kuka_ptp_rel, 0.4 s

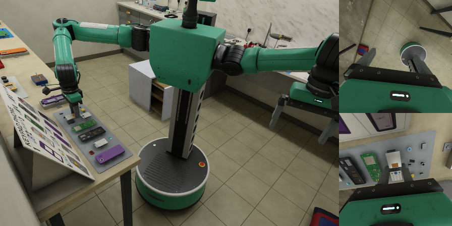R joints 93 69 -105 117 -94 79 -110, 489 -355 901, 0 1 -100, -37 -93 -1, 35. L joints 148 68 -130 95 110 -103 22, 513 497 1191, 0 0 -100, 0 -100 0, 110. Torso joints 619. Base. Camera 1050 346 1521, -75 -30 -58, -43 90 9

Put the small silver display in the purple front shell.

R: PTP_REL {A1 1.40, A2 7.65, A3 2.21, A4 -1.89, A5 4.60, A6 4.30, A7 -10.07}
R: GRIP(28.6)
